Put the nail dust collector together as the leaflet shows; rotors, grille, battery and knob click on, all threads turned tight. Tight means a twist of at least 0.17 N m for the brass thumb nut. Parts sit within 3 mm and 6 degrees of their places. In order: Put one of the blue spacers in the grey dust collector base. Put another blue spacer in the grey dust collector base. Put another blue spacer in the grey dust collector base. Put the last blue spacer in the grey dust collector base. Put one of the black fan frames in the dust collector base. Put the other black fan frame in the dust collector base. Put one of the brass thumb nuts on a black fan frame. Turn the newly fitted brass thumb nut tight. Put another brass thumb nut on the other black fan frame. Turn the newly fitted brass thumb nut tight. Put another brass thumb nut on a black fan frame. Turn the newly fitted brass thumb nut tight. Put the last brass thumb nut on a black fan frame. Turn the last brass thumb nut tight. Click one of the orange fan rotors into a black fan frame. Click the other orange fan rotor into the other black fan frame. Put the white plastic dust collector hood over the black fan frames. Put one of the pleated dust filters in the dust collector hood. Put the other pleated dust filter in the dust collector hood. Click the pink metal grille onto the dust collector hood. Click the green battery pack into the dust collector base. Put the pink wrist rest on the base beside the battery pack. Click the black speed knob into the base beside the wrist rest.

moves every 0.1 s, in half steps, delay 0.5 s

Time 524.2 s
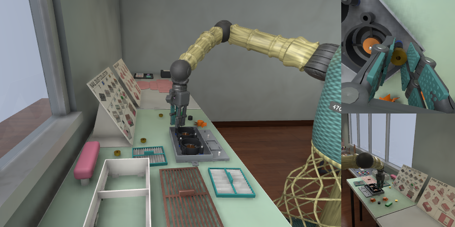C521 R516585454501600500441500581021e579484547

R500510498e498512502
R500506498
hold
hold
R500502498500544502500
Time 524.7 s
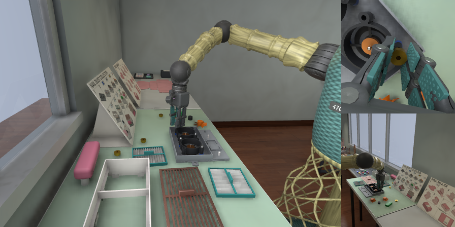C521 R516586454501600501441500581021e578485547

R500502498500588502500e500494498
R500502498500604500500
R500502498500606500500e498498498
R500502498500604502500
R500502500500604502500e499494496
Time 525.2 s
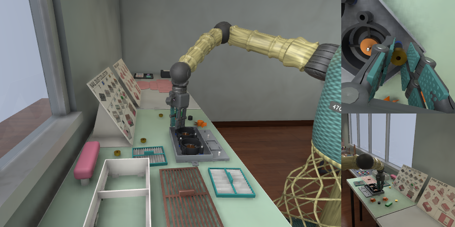C521 R516587454501600500444500583021e578486547

R500502502500606500500
R500502502500604500500e500494498
R500502502502604500500
R500502502502604500500e499494496
R500502502502604502500
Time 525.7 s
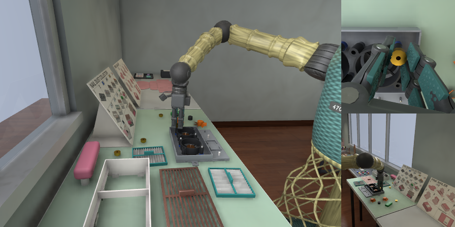C521 R516587454501600500537500593021e578484546

R502502502502604502500e500494498
R502502502502604500500
R502502502500604500500e499492496
R502502502500604500500e500494498
R502502502500604500500
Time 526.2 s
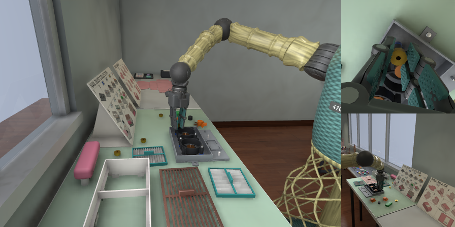C521 R516587454501600500598499521021e578482545

R504502502502604500500e499490496
R504502502502606500500
R504502500500604500500e499492496
R504502500500604500500
R502502498500604500500e499490494
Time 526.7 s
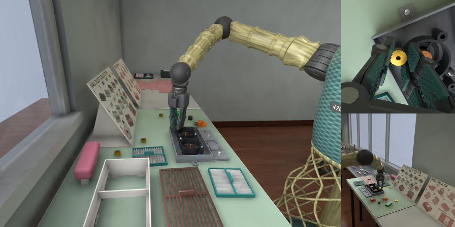C521 R516587454501600500578499438021e578480544

R502500498500602500500
R502500498500602500500e499490494
R502500498500604500500
R502500498500604500500e499488494
R502500498500604500500
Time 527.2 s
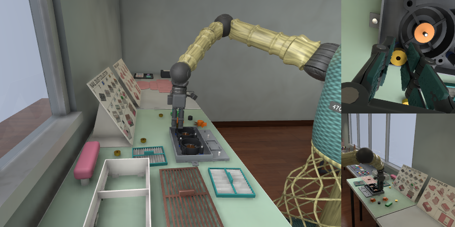C521 R515587454500600500491500400021e577477543

R502500498500604502500e499488494
R502500496500604502500
R502500496500584500500e499490494
R500500496500544500500
hold
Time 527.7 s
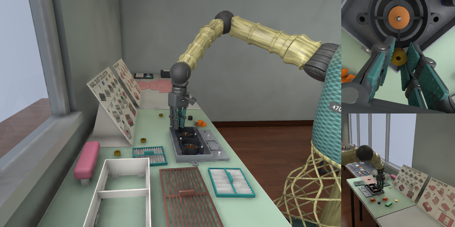C521 R516587454501600501412501452021e577473541

hold
R500500498500496500510
R500500498500486500507
R500500498500452500500
R500500498500416500500e503514510
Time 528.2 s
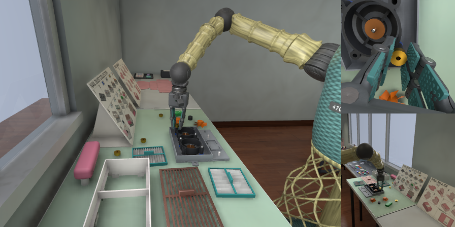C521 R516587454501600501404501527021e576470539

R502500500500400500500
R502500502500396500500e504518513
R500498500500396498500
R500500498500396498500e501516510
R500498498500396500500
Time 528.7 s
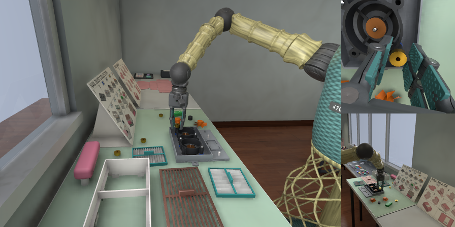C521 R516587454501600501400501503028e576472540

R502500500500396500500e503518510
R500500500500396498500
R500500500500396498500e501512506
R500500498500396500500
R500500498500396500500e500512504
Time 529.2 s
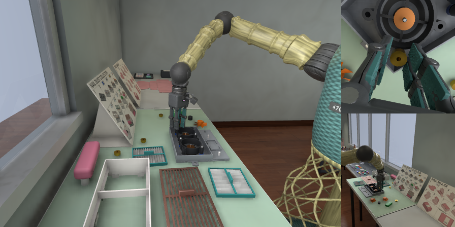C521 R516587454501600501442501419028e577475542

R500498498500396500500
R500500498500396500500e501512506
R500500498500396500500
R500500498500396498500e500512504
R500498498500396498500
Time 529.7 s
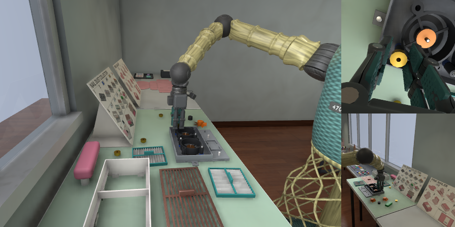C521 R516587454501600500536500407028e577479544

R500500500500396500500e501510504
R500498500500398500500e503514508
R502500500500398500500
R500500500500396500500e501508504
R500500498500394500500
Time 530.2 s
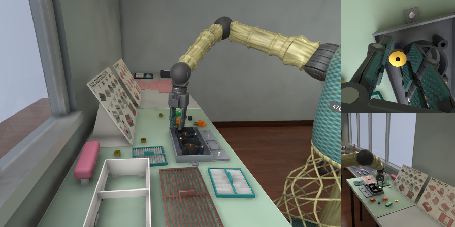C521 R516587454501600500595499468028e577481545

R500500498500396500500e500506502
R500498500500396500500
R502500500500396500500e501510504
R500498498500396500500
R500500498500398498500e500508502
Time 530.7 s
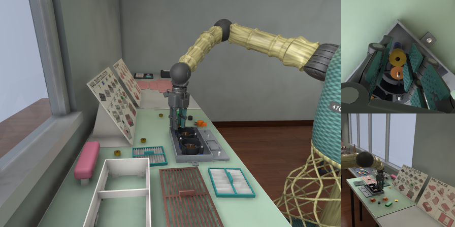C521 R516587454501600500573499569028e578484546

R500498500502428500500
R502500500500470500500
R500498498500494500500
R500500498
R500500498500500500490
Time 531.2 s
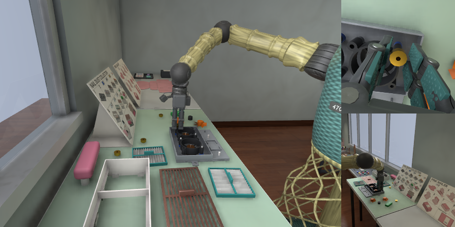C521 R516587454501600500483500599028e578485547

R500500500500502500500
R500498500500506500500
R500498498500536500500e500504502
R500498498500576500500
R500498498500598502496
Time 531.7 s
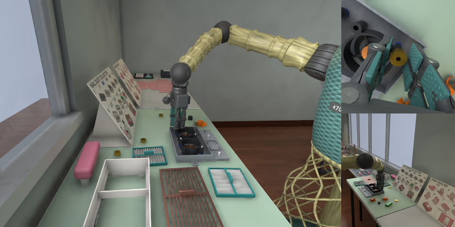C521 R516587454501600501461500592028e578485547

R500498498500604502500e500494498
R500498500500604500500
R500498500500604500500e500494498
R500498500502604502500
R500498498500604502500e500494498
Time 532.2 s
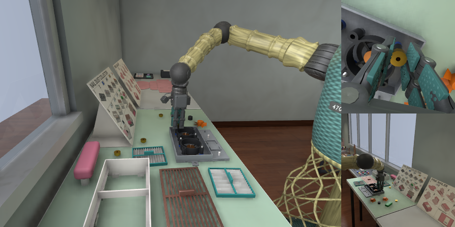C521 R516587454501600500498500600021e578484546

R502498500500604502500
R502498500500604500500e500494498
R500498500500604500500
R502498500500604502500e500490496
R502498500502604502500e500494498
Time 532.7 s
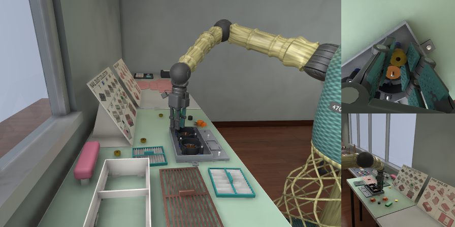C521 R516588454501600500582499557021e578483546

R502498500502604500500
R502498500500604500500e500490496
R502498500500604502500
R502498500502604502500e500492498
R502498500502604500500
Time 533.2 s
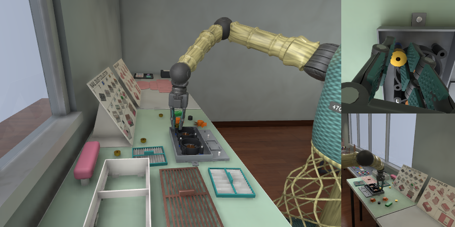C521 R516588454501600500593499463021e578481545

R502498500500604500500e499488494
R502498500502604500500
R502498500502604500500e499488494
R502498498500604500500
R502498500500604500500e499484492
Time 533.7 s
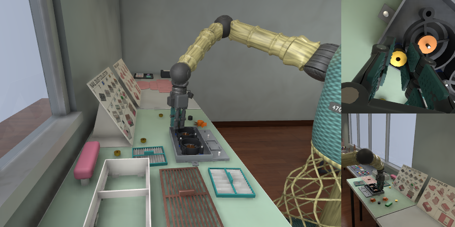C521 R516588454501600500521500402021e577478544

R502498498502606500500e494452471
R502498496500608500500e490400434
R502498496500608502500e491392422
R502496498502606500500
R502496498502580500500
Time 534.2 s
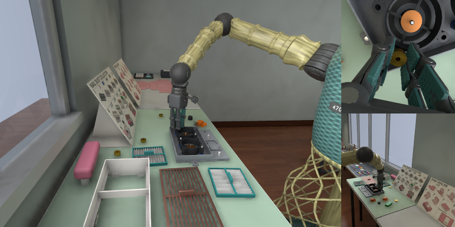C521 R516588454501600500430501428021e577474541

R502496498500538500500e498486486
hold
hold
R502496498500496500510
R502496498500488500507
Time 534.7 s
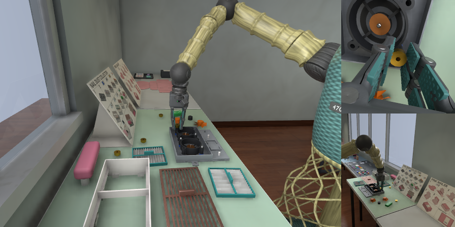C521 R516588454501600500402501518021e575455527

R500498498500452500500e501516512
R500500500500416500500e501528522
R500502502500400498500e503530527
R502500500500396498500e501530522
R500498498500396500500e502526520
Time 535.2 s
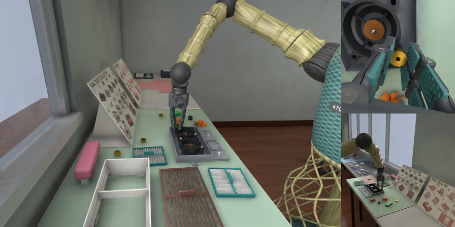C521 R516588454501600500403501525030e575455527

R500498498500396500500e502528520
R500500500500396500500
R500502500500396500500e502522514
R500500500500396500500
R502500500500396500500e502520514
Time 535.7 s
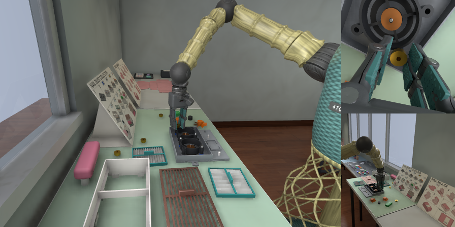C521 R516587454501600500415501447028e576462534

R500498498500396500500e502522514
R500500498500396500500
R500500498502396500500e499518508
R500498498502396500500
R500500500500396498500e501516510
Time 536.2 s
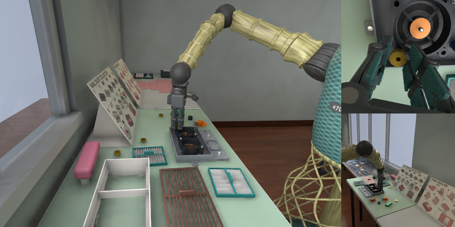C521 R516587454501600500497500400028e576468538

R500500500500396498500
R500500500500396500500e503516510
R500498498500396500500
R502498498500396500500e501516506
R500500498500396498500
